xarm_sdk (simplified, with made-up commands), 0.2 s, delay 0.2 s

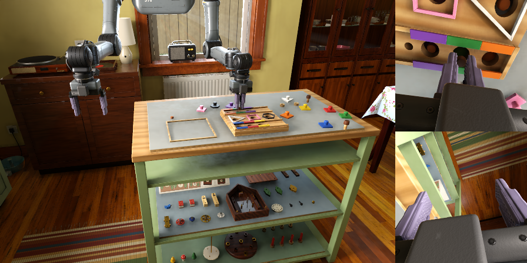R 596 -277 146, 0 0 -100, 0 -100 0, 94. L 405 344 72, 0 -1 -100, 12 -99 1, 14. Base. Camera 1576 74 542, -89 5 -45, 6 100 -1
right.set_servo_cartesian([596.4, -276.6, 145.5, 180.0, 0.0, 0.0])
right.set_gripper_position(850)
left.set_servo_cartesian([405.1, 343.7, 71.6, 179.7, 0.3, 6.7])
left.set_gripper_position(125)
base.move(0.0, 0.0, 0.0)

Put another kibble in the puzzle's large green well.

right.set_servo_cartesian([596.5, -276.8, 145.7, 180.0, 0.0, 0.0])
left.set_servo_cartesian([405.6, 343.6, 67.8, 180.0, 0.2, 6.9])
left.set_gripper_position(112)
base.move(0.1, 0.0, 0.0)
